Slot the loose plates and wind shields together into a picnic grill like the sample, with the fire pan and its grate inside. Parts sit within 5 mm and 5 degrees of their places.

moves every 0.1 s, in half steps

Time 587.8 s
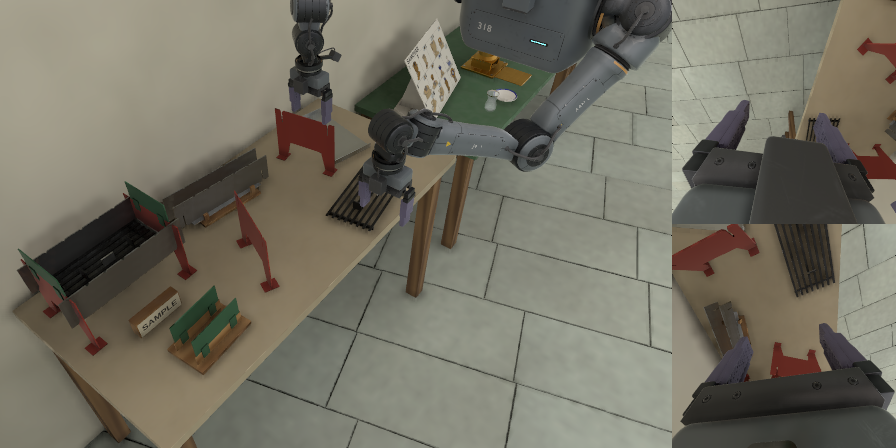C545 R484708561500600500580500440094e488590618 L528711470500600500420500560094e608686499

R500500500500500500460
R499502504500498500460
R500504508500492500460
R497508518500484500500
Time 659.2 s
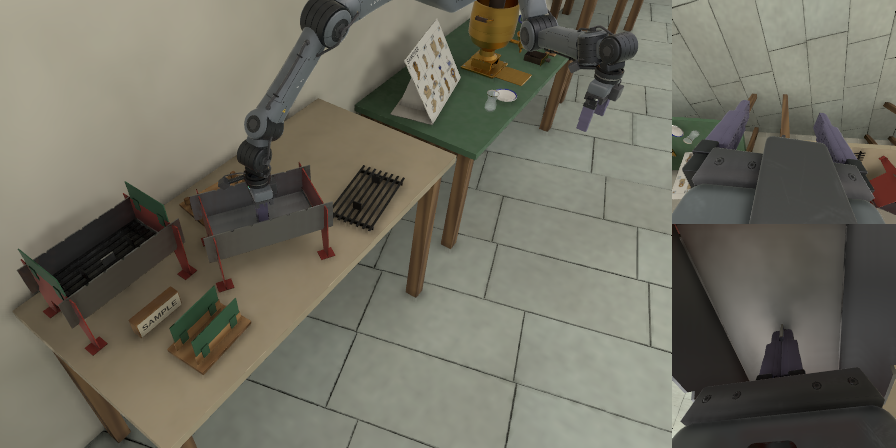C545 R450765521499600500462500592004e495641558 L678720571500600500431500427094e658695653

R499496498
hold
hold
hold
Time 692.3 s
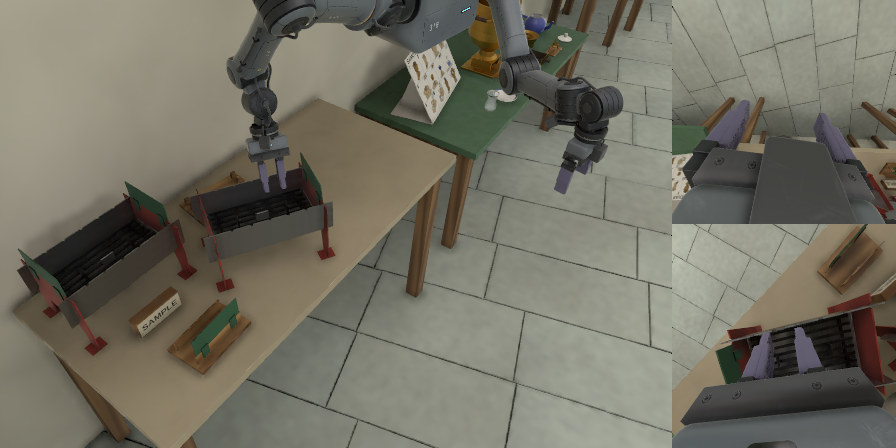C545 R463726507512593465405500468032e478602494 L646720507500600500429500430094e628695590

hold
hold
hold
R495506488500504500500
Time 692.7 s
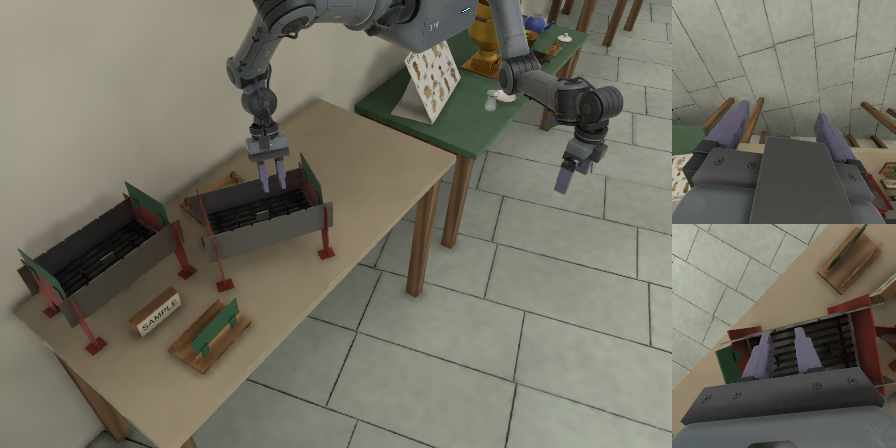C545 R463726507511593465405500469032e478602494 L645720507500600500429500430094e628695590

R488512476500510500500
R478524454500516500500
R466534435500524500500
R461540423500530500500
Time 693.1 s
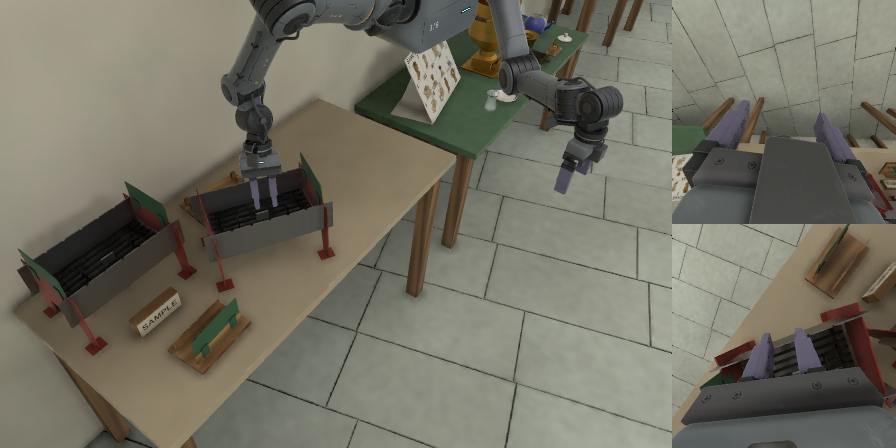C545 R457732495506593463401500483032e478603494 L645720507500600500429500430094e628695590

R459542418500532500500
R457544415500532500500
R457544415499532502500
R457544417499532502500
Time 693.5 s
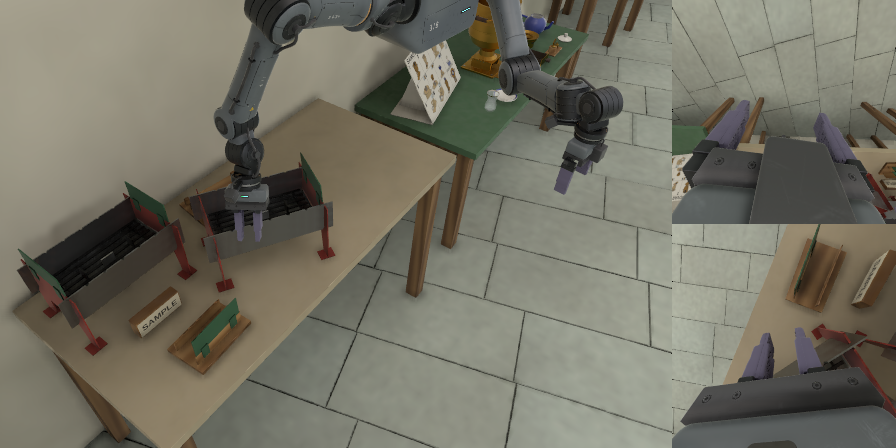C545 R447742476497593463400500508032e475606494 L645720507500600500429500430094e628695590

R457544417500532500500
R457544417500532500500
R457544417499534502500
R459544418499534502500
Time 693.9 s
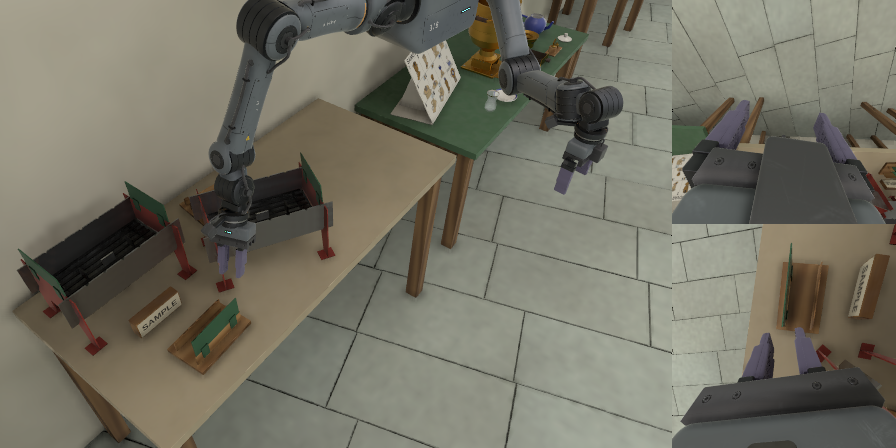C545 R439751460489593464404500529032e470615495 L645720507500600500429500430094e628695590

R460544420502532501500
R461542425500530500500
R463538431500526500500
R474528451500520500500
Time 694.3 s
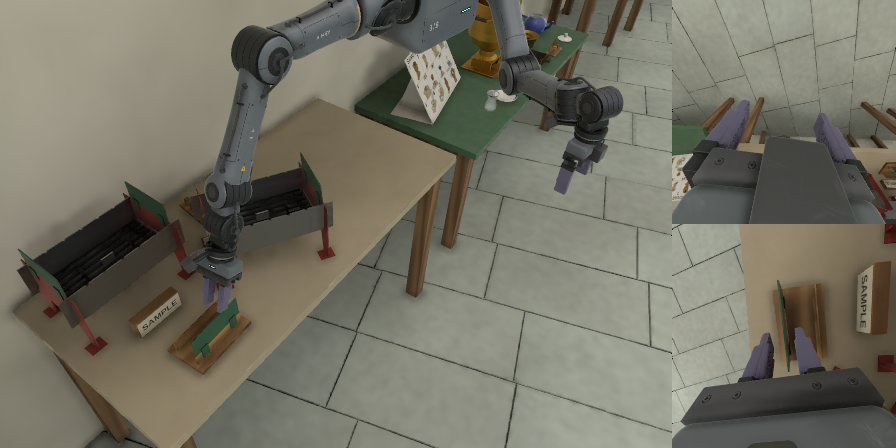C545 R429761441481593468415501552032e466630496 L645720507500600500429500430094e628695590

R485516473499512502500
R493508488
hold
R500500500500500500500
hold
